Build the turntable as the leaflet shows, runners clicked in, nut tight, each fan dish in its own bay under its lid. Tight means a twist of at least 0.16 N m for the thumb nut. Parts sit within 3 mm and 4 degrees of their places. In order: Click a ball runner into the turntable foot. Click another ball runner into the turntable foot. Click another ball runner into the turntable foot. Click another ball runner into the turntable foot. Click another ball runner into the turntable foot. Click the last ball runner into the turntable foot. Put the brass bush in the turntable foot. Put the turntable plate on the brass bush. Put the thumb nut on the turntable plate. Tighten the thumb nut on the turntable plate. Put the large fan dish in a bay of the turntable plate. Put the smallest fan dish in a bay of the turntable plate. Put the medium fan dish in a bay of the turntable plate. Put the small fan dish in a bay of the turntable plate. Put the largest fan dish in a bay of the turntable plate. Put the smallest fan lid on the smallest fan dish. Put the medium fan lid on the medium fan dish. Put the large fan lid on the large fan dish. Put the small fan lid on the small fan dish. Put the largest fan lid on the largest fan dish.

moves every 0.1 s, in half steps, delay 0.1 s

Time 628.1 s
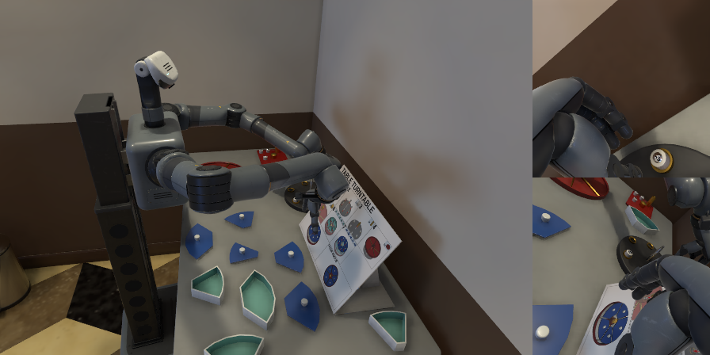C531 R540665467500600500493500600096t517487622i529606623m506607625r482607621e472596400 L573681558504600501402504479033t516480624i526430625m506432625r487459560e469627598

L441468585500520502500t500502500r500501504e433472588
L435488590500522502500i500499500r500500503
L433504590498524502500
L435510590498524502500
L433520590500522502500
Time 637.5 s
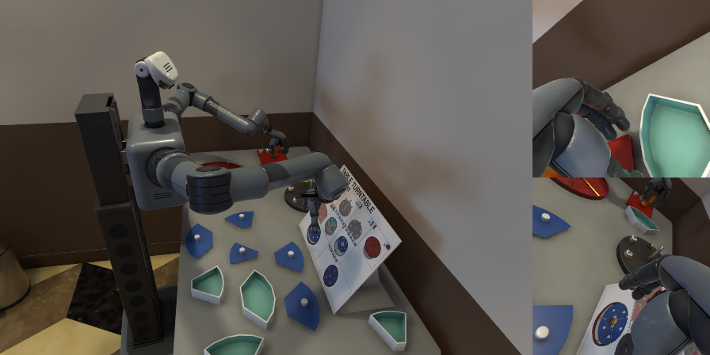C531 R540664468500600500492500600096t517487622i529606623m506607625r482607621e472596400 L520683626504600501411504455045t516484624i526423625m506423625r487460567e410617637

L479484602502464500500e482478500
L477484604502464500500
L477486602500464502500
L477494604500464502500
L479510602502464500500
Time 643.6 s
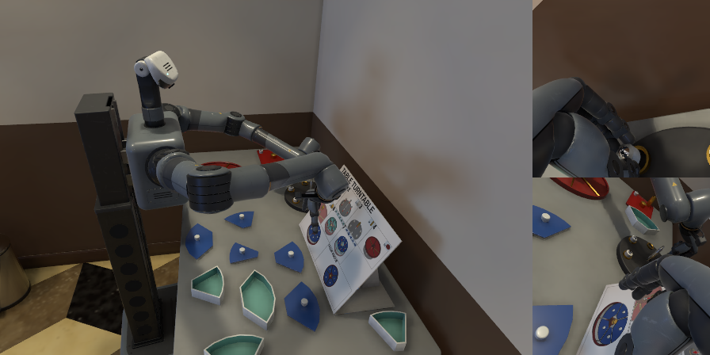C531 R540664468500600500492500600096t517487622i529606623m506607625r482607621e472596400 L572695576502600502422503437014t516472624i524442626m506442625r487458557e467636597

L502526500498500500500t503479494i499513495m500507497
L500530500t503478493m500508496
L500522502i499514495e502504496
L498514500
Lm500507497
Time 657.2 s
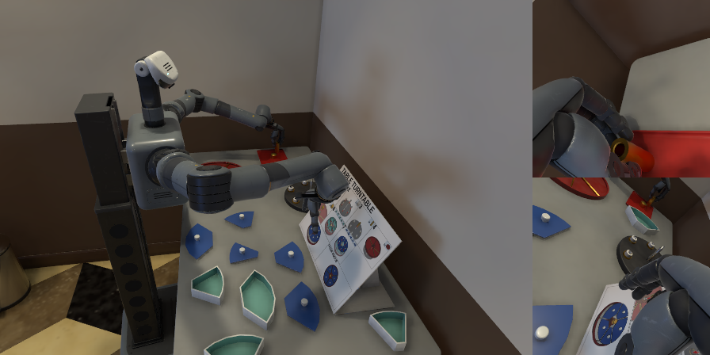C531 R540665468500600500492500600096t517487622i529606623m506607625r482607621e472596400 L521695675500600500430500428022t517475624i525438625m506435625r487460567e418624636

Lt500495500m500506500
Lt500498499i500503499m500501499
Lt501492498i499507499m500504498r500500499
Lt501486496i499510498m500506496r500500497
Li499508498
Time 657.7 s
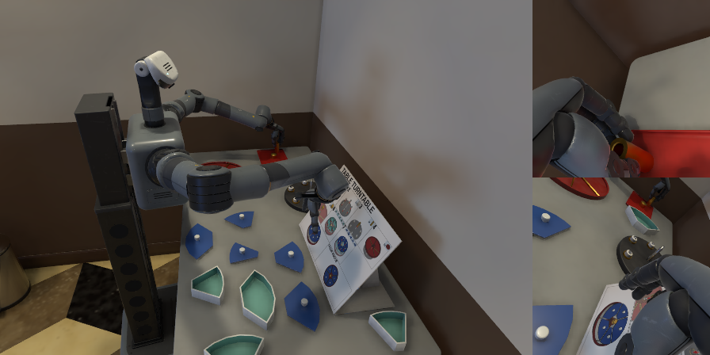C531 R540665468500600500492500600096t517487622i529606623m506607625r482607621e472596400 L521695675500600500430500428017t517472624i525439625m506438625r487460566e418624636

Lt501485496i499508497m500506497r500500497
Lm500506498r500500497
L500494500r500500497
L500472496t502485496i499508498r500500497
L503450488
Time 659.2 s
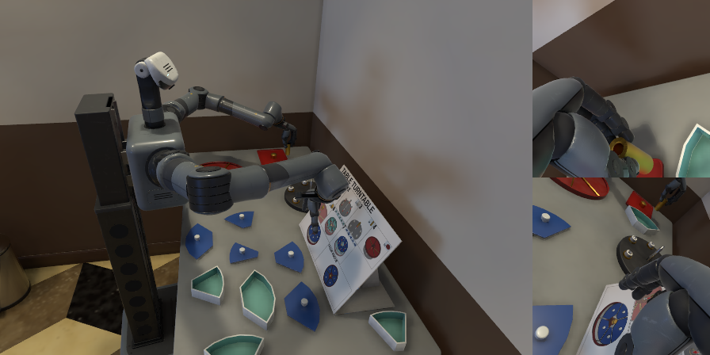C531 R540665468500600500492500600096t517487622i529606623m506607625r482607621e472596400 L534676631501600500425501434015t516471623i525440625m506439624r486458557e424620634

L531482395500506500500e551506482
L531482395500506500500e554510477
L531482397500506502500e556506473
L531480397498506500500e562506469
L529482397498506500500e561506465
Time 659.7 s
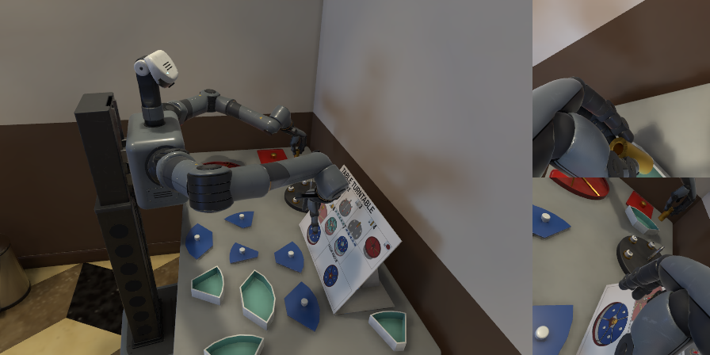C531 R540665468500600500492500600096t517487622i529606623m506607625r482607621e472595400 L543672603500600500421500438015t516471623i525440625m506439624r486458557e438621629

L529480397500506500500e559502461
L531482395500506500500e560500455
L531482397500506500500e564496448
L530480399500506500500
L524484410500504500500
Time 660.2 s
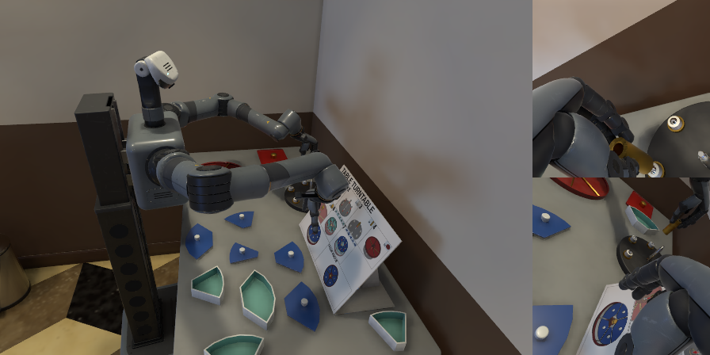C531 R540665468500600500492500600096t517487622i529606623m506607625r482607621e472596400 L551667575500600500418500442015t516471623i525440625m506439624r486458557e454622617

L518496434
L513508459500502498500
L506508481
hold
hold
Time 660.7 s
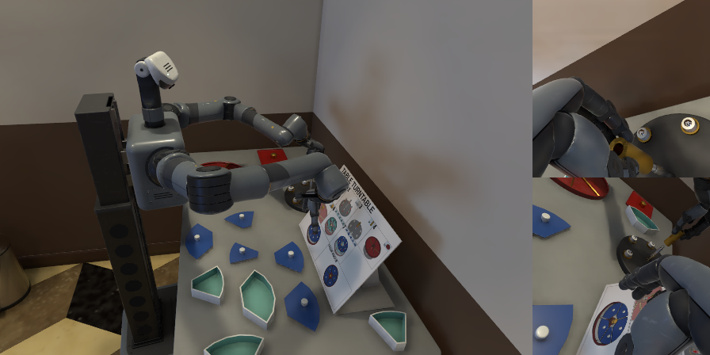C531 R540665468500600500492500600096t517487622i529606623m506607625r482607621e472596400 L555667562500600500417500444015t516471623i525440625m506439624r486458557e463623608

hold
L498512500
L498524500i499512496m500508497
L498530500
L500526500
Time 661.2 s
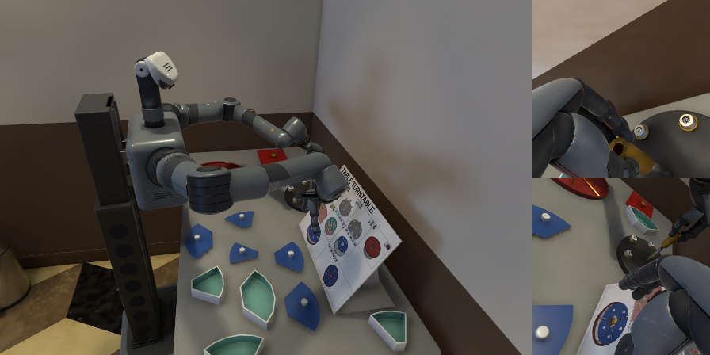C531 R540665468500600500492500600096t517487622i529606623m506607625r482607621e472596400 L554671562500600500417500444015t516471623i525440625m506439624r486458557e463624608

L500526500
L500528500
L498542500e500512498
L498552500
L498552500
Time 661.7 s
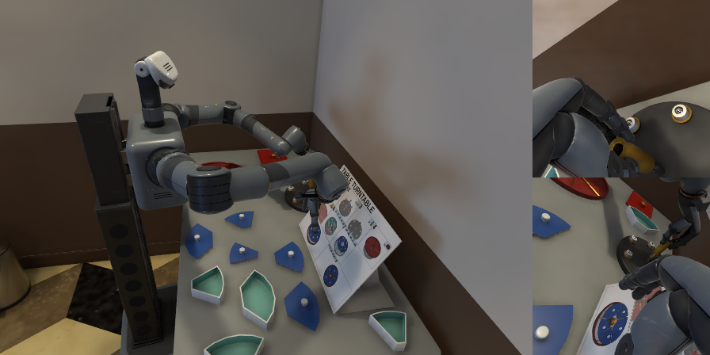C531 R540664468500600500492500600096t517487622i529606623m506607625r482607621e472596400 L554680562500600500417500444015t516471623i525440625m506439625r486458557e462628608

L498550500
L498538500
L498526500
L498514500
hold
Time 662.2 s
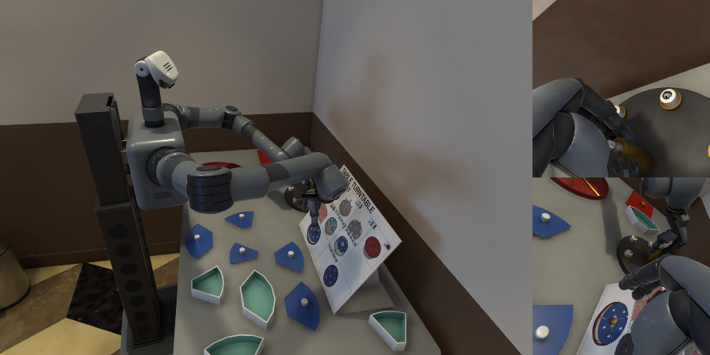C531 R540665468500600500492500600096t517487622i529606623m506607625r482607621e472596400 L554691562501600500417501444015t517471623i525440625m506439625r486458557e462633607

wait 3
Rr501492501
Rr503463497
Rr505438472
Rr504446451
Rr502473455
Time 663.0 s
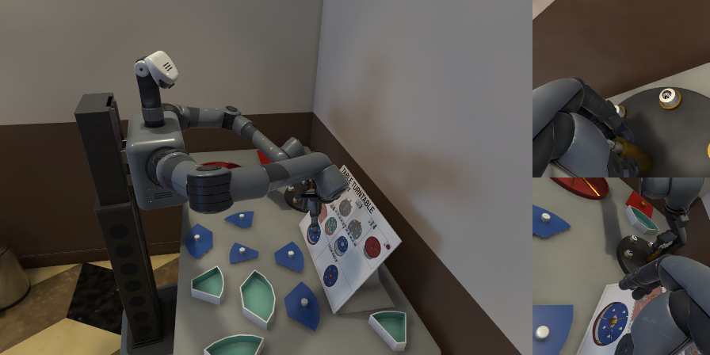C531 R540665467500600500492500600096t517487622i529606623m506607625r486567616e472596400 L554691562501600500417501444015t517470623i525440625m506439625r486458557e462634606

Rr500494476
Rr500498492
Rr500500495
R495492506t500505501i499495501m500494500r500501496 Lt502490498i499507498m500504499
R488482519t500511502i499489501m500489500r500501497 Lt500501500i500501500m500501500
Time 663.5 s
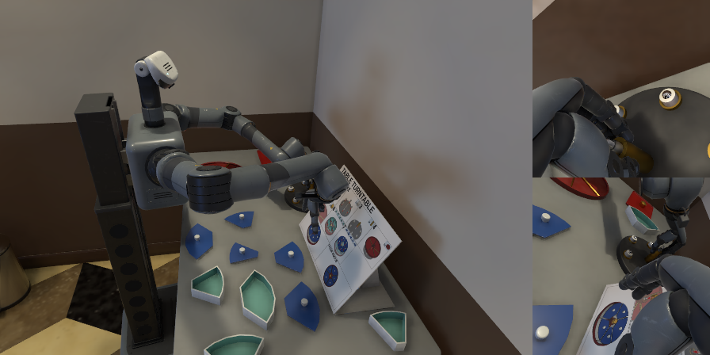C531 R540665467500600500492500600096t517487622i529606623m506607625r487539570e472596400 L554691562501600500417501444015t517470623i525440625m506439625r486458557e462634606

R473484538t500514502i499489501m500488500 L498500502i500499500m500499500
R457500560500502500500t500512501i499488500m500488500 Lt500501500i500498500m500498500
R444512577t500507500i500495500m500495500 L500500500t500501500i500498500m500498500
R439516585i500496500m500495500 L500498500t500502500i500498500m500497500
R437518586500502500500t500500499i500500499m500499500 L500482500t500509500i501489499m500491500r500501504
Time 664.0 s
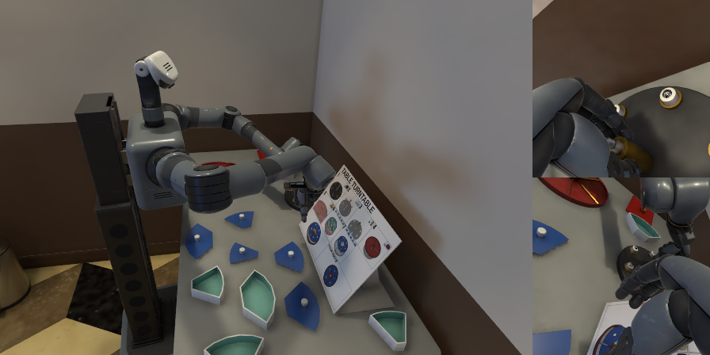C531 R532663480500600500493500600070t517504625i527590625m506591625r487540567e471595400 L554691562500600500417500444020t517473624i525437626m506437625r486458557e462634607

R437518586t500504501i499493500m500492500r500500499e521492516 L500460500t500513500i501485499m500486500r500502506
R437518586t500501500i500499500m500498500r500501500e528490522 L498442502t500514500i501485500m500485500r500502507
R437516588502502500500t500506500i500496501m500497500e534492527 L497436510500498500500t500508500i501491500r500501505
R439518585t500516499i500493500m500494499r500500497e539494533 L489448531500494500500t500503500r500500504
R439518585t500499499i500502500m500502500r500499500e544492540 L477468560500490500500e471478539
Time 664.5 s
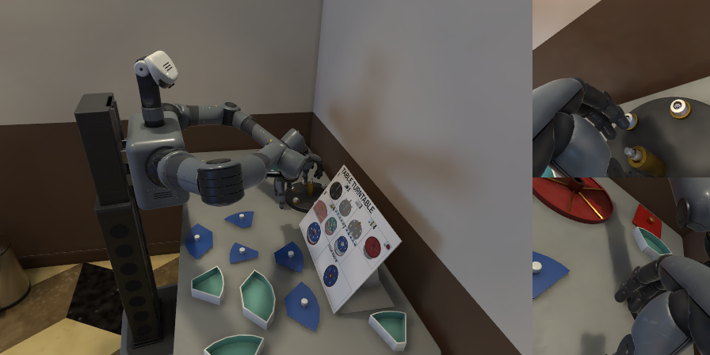C531 R515668503500600499495501600064t517506624i527587625m506587625r487541567e478594405 L554680563501600500417501444051t517487624i527420625m506420625r487460564e462629608

R439518587502502500500 L467484585500486500500r500500502e458480550
R437518590r500500502 L462490598500482500500
R439518585500502498500 L460492598500482500500
R437518586 L458492600500482502500
R439518585502502500500 L460492600500482502500
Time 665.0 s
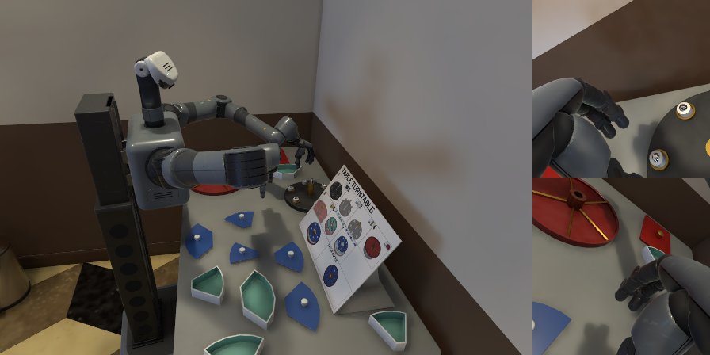C531 R499673526500600499496501600066t517506623i527588625m506588625r487540567e492592420 L546675584501600500426501433052t517488624i527419625m506419625r487460567e450625621

R441518585 L460492600500482500500e445480537
R441518587502504500500 L460492600500482500500
R441518587 L460490600500482500500
R441518587e535542599 L460490598500482502500
R441518587e525540604 L460492600502482502500
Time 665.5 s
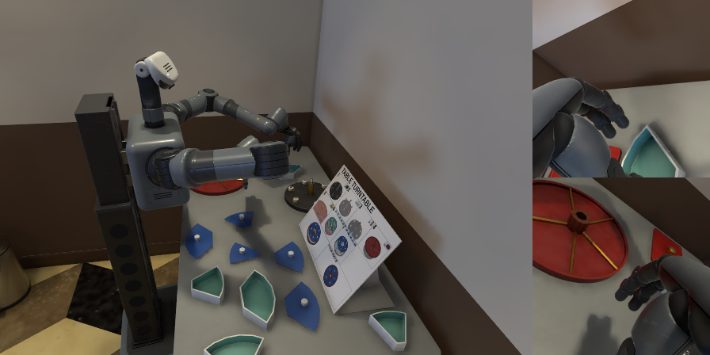C531 R482678549499600499498501600066t517505623i527588625m506588625r487540567e505600443 L535673611501600500438501422052t517488624i527419625m506419625r487460567e434621630

R441518587502502498500e517542603 L460492600502482500500
R443520587502504498500e505542606 L460492600500482500500
R441520589e495538607 L460490600500482500500
R443518589502502500500e485534604 L460492598500482500500
R443516587502502500500e476530600 L462492596500482500500
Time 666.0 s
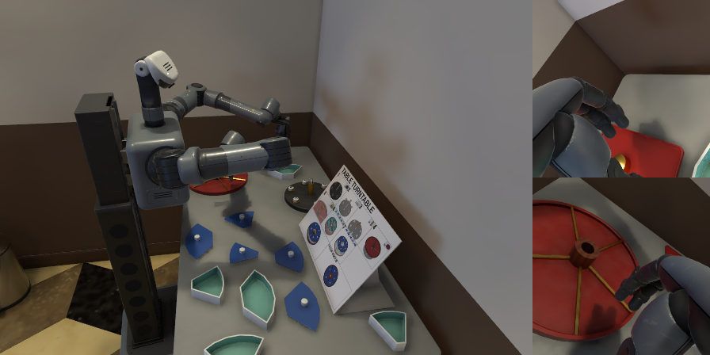C531 R466683573500600499499501600066t517505623i527588625m506588625r487540567e508610472 L524671638501600500452500412052t517488624i527419625m506419625r487460567e421616635

R443518587e466532599 L464490591500484500500
R443518585502502498500e460528594 L470498575502488502500
R445518583502504500500e455528586 L478510552502490502500
R456516572 L488512527
R470524549 L495508510500498500500
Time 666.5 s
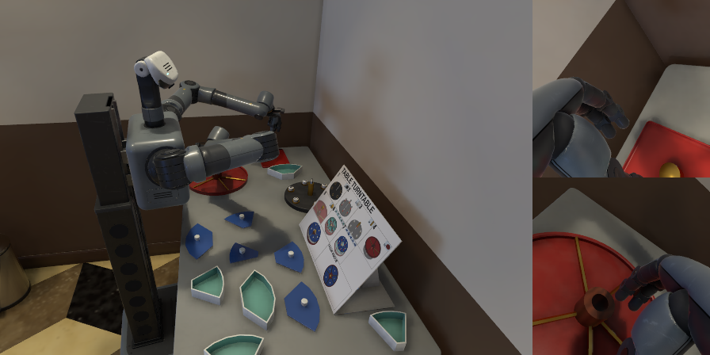C531 R450688596500600499501501600066t517505623i527588625m506588625r487540567e499616498 L516670660500600500464500407052t517488624i527419625m506419625r487460567e414614636

R486520525
hold
hold
hold
hold
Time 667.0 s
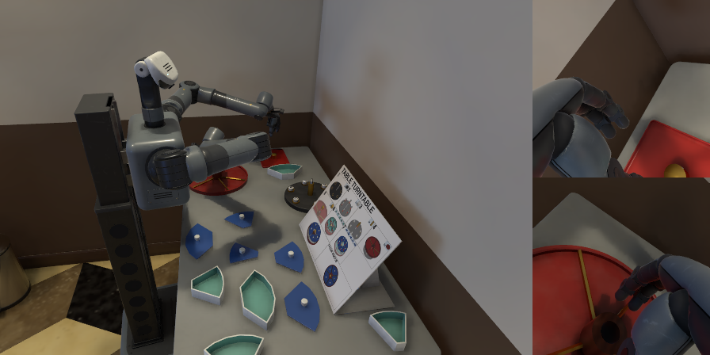C531 R445692602499600500502500600066t517505623i527588625m506588625r487540567e494620505 L515671661500600500465500406052t517488624i527419625m506419625r487460567e414614636

hold
R502512502t500505500i500498500m500497500
R502524504502500498500t500507500i500496500m500495500
R500532504i500496500m500495500
R500532502t500505500i500496500m500495500
R500526500t500504500i500495500m500495500
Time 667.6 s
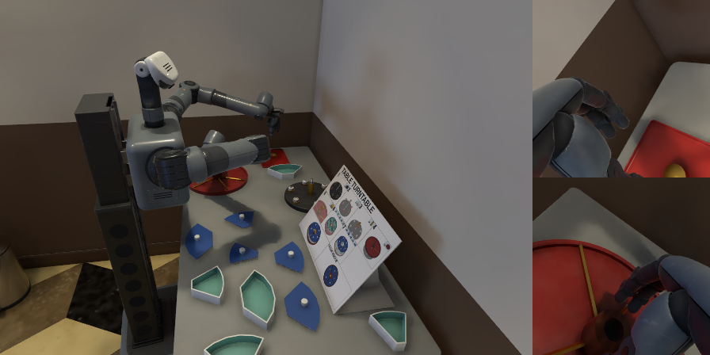C531 R446696603500600501502499600057t517511623i527585625m506584625r487540567e494623505 L515671661500600500465500406052t517488624i527419625m506419625r487460567e414614636

R502516500t500504500i500495500m500495500
R502508500t500504500i500495500m500495500
Ri500495500m500495500
Rt500503500i500495500m500495500
Rt500503500i500495500m500495500
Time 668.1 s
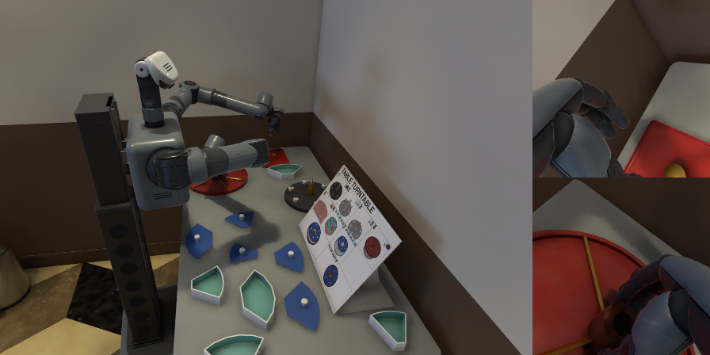C531 R446700603501600501502499600044t517516623i526578625m506577625r487540567e493626505 L515671661500600500465500406052t517488624i527419625m506419625r487460567e414614636

Rt500499500i500499500m500499500
Rt501513498i499493499m500494498r500500499
Rt502528493i499486497m500487495r500500497
Rt503538488i498481495m500482493
Rr500500497
Rt504537488i498479495m500481494r500500497
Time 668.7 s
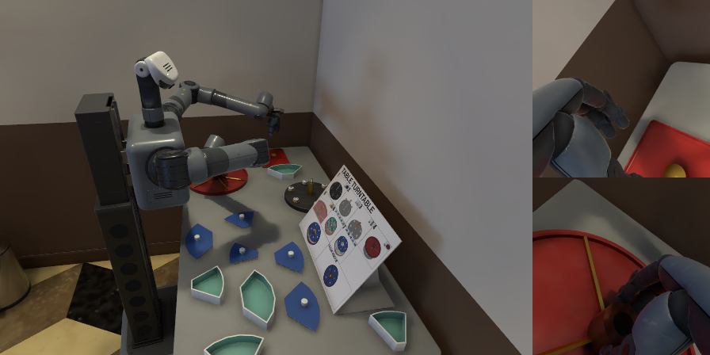C531 R446700603501600501502499600038t516520623i526575625m506574624r487540564e493626505 L515671661500600500465500406052t517488624i527419625m506419625r487460567e414614636

Rr500500497
R500496500r500500497
R506476496
R519456492502502500500t505538487m500481493r500501497e515466485
R551448482502506500500
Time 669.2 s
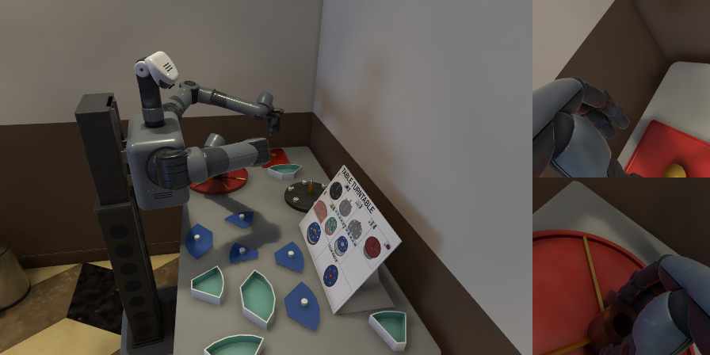C531 R447698603501600501502499600038t516519623i526574625m506573624r487540560e494625505 L515671662500600500465500406052t517488624i527419625m506419625r487460567e414614636

R580452469500508500500
R597458464498508500500r500501498
R601460463498508500500
R601462463500508500500e529462435
R599462461500508500500e524460434
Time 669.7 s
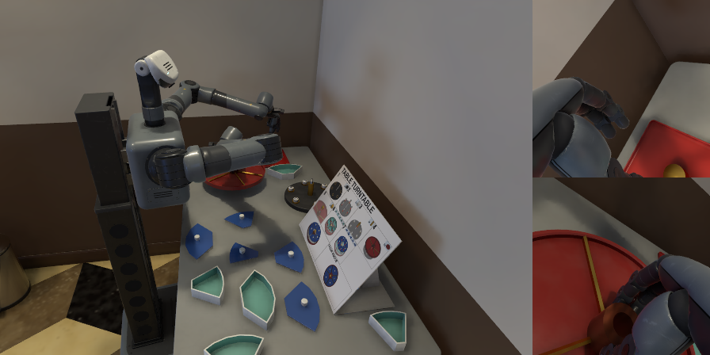C531 R470686594500600501509499600038t516519623i526574625m506573624r487542557e503616491 L515671661500600500465500406052t517488624i527419625m506419625r487460567e414614636

R599462461498508500500e517460440
R601462461498508500500e513462441 L500498498
R601464461500510500500e509470445
R601462463500510498500e506470449
R601462463500508498500e502470454
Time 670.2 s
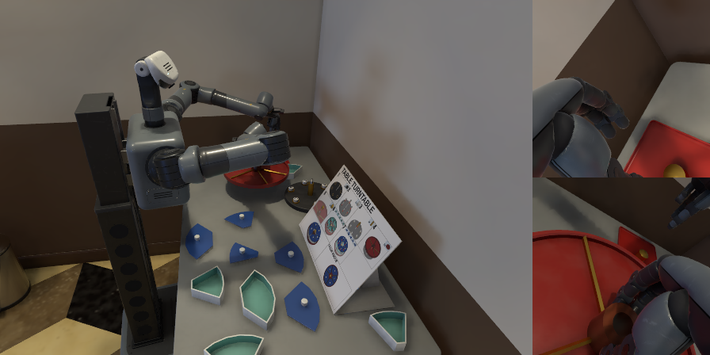C531 R496677584500600501517499599038t516519623i526574625m506573624r487542556e507607475 L515671661500600500465500406052t517488624i527419625m506419625r487460567e414614636

R601462461498508500500e500474458
R601462461498510500500e499478462
R601462463500510500500e499484468
R601462463500508500500e498486472
R601464461500508498500
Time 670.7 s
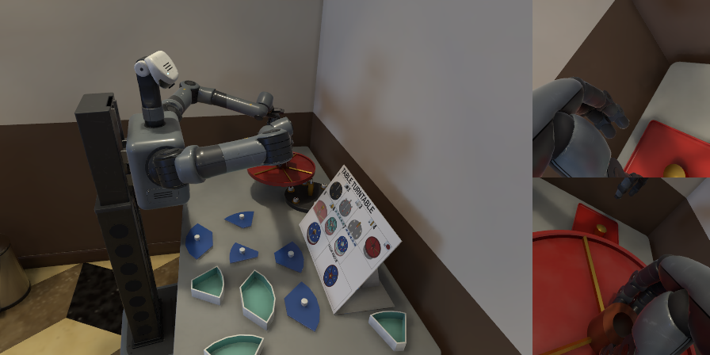C531 R524668574500600500525500597038t516519623i526574625m506573624r487542556e508601463 L515671661500600500465500406052t517488624i527419625m506419625r487460567e414614636

R601468461498508498500
R601478461498510500500
R589504466500508500500t506538487r500501500
R578530471500508498500
R547544482e504522506
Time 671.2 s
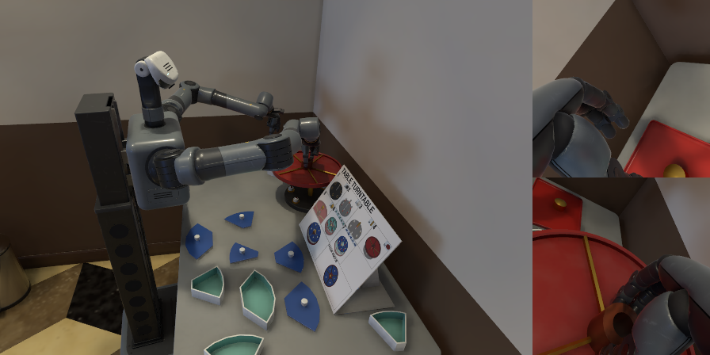C531 R550665564500600500532500595038t517519623i526574625m506573624r486543556e508603459 L515671661500600500465500406052t517488624i527419625m506419625r487460567e414614636

R519542492e502516504
R502522500e502512504
R498506498e500502500
hold
hold
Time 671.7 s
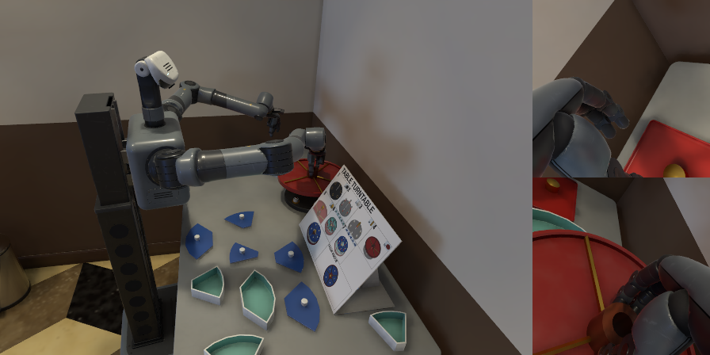C531 R554673562501600499533500594038t517519624i526574625m506572624r486543556e509607460 L515671661500600500465500406052t517488624i527419625m506419625r487460567e414614636

hold
hold
R498494500
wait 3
R498506498502500502500
R498518498504498502500
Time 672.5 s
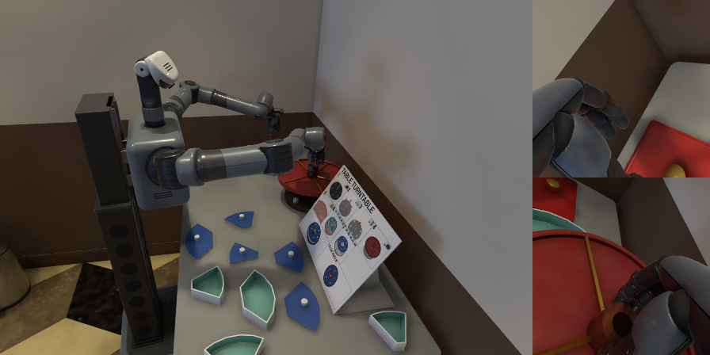C531 R554673562501600500533500594038t517519623i526574625m506572624r486543556e509607460 L515671661500600500465500406052t517488624i527419625m506419625r487460567e414614636

R498528498
R498528500
R498526500
R498518500
R500508500
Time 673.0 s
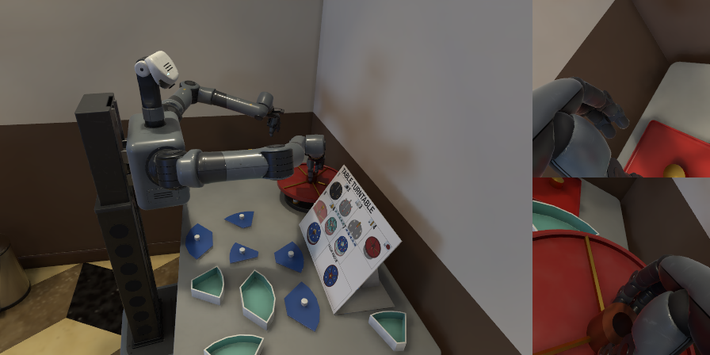C531 R554680562500600501532499595038t517519624i526574625m506572624r486543556e509611460 L515671661500600500465500406052t517488624i527419625m506419625r487460567e414614636

hold
hold
hold
R498508498
R498522498
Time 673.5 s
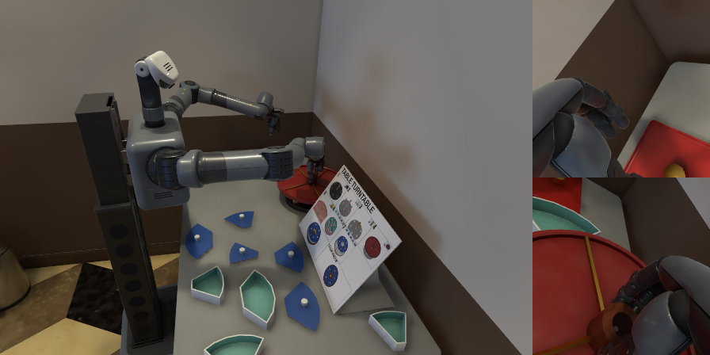C531 R554681562500600501533499595038t517519624i526574625m506572624r486543556e509612460 L515671661500600500465500406052t517488624i527419625m506419625r487460567e414614636

R498528498
R498522500
R498518500e501504506
R498514500
hold
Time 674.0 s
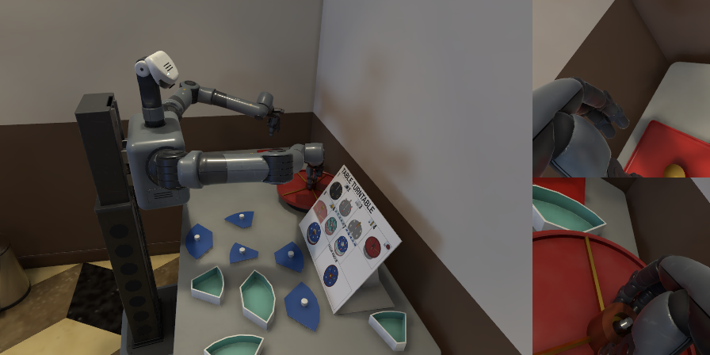C531 R554688562500600501533499595038t517519624i526574625m506572624r486543556e510615461 L515671661500600500465500406052t517488624i527419625m506419625r487460567e414614636

hold
hold
R500494498
R502490498
hold
R500496500
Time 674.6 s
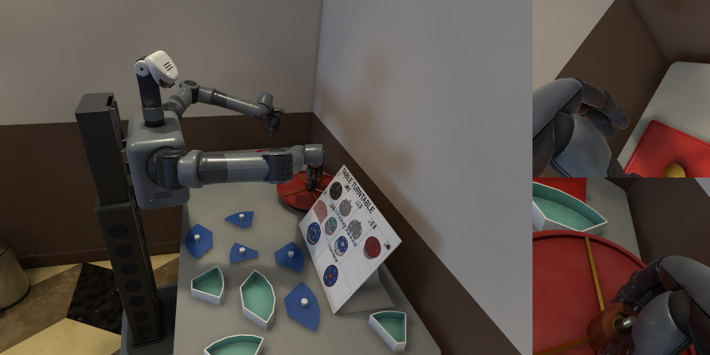C531 R554689562500600501532499595038t518519623i526574625m506573624r486543556e510615462 L515671661500600500465500406052t517488624i527419625m506419625r487460567e414614636

R500500500
R500502500
hold
hold
R498500498t502530492i499485497m500487496 L500516498500492500500
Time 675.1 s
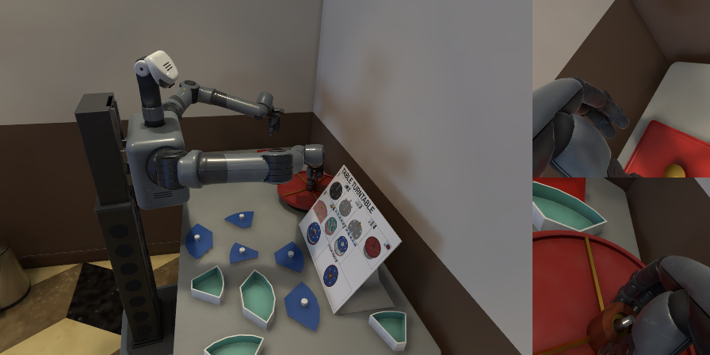C531 R555689562500600501533499595038t518519623i526574625m506573624r486543556e510615462 L515671661500600500465500406052t517488624i527419625m506419625r487460567e414614636

Rt501510498i500495499m500495499 L502538498500482500500
Rt500499500i500501500m500501500 L502558496500474500500
R500498500t500499500i500501500 L503568494500470500500
Rt500498500i500501500m500501500 L501574494500468500500
R500494500t500498500i500502500m500502500 L502570496500468500500
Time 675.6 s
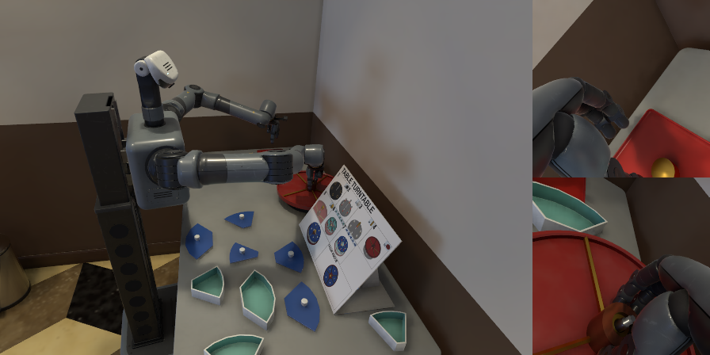C531 R554689562500600501533499595042t517517624i526576625m506574625r486543556e510615462 L516682660500600500481500402052t517488624i527419625m506419625r487460567e419620635

R500474500t500495500i501505500m500505500r500499502 L502556496500474500500
R498452496t500492500i501508500m500509500r500499505 L502536496500482500500
R495436484500506500500t500495500i501505500m500507500r500499505 L500518498
R489432467500510500500r500499505e492448458
R483432443500518500500r500499505e487442437
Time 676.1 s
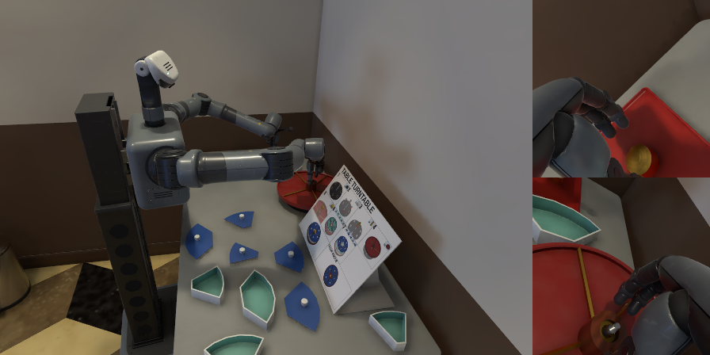C531 R554680561500600501534499594056t517510624i527583625m506583625r487542561e509611459 L516695660500600499502499400052t517488624i527419625m506419625r487460567e426627633

R477438424498524502500t500501500r500499504e479448417
R477442416498528502500r500499503e473454414
R477442416500528500500e467458417 Le504492500
R475444416500526500500
R477442416498526502500
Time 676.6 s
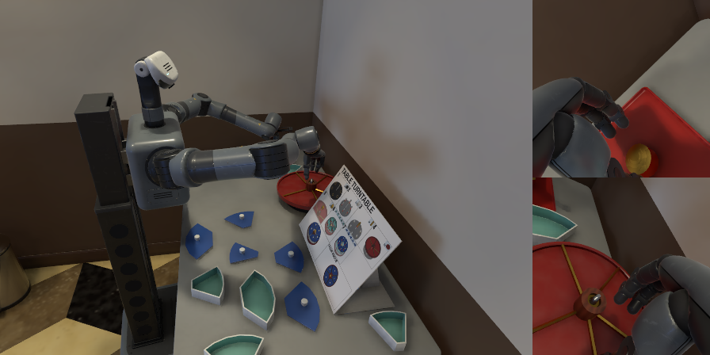C531 R549664542501600502553498585056t517510624i527583625m506583625r487540566e503598438 L516696659500600499501499400052t517488624i527419625m506419625r487460567e426627633

R477442416498528502500
R477442418498528500500
R477446424498524500500
R480458433498520502500
R488478453498514502500
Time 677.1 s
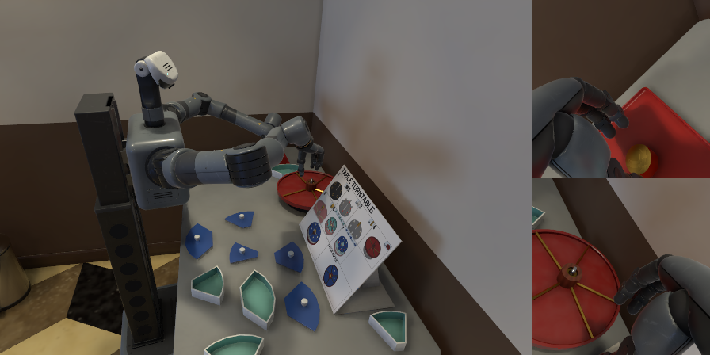C531 R542648520501600502572498569056t517511624i527583625m506583625r487540566e490591418 L516695660500600499501499400052t517488624i527419625m506419625r487460567e426626633

R494496472498510502500
R497504488
R500504496
hold
hold
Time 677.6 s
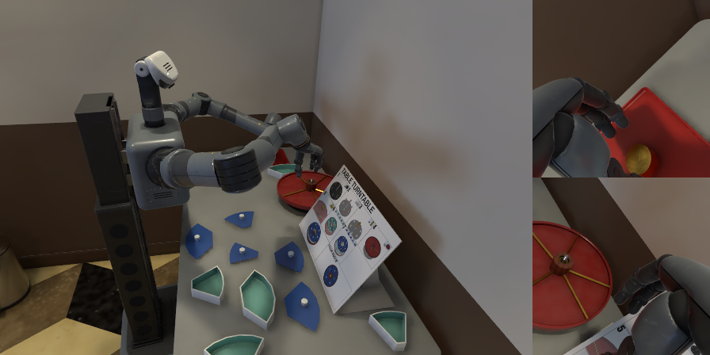C531 R540646513500600501578499563056t517511624i527583625m506583625r487540566e486591413 L516695660500600499501499400052t517488624i527419625m506419625r487460567e426626633

hold
hold
hold
R502500500
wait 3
L500510498t500495500i500505500m500506500
L500520496
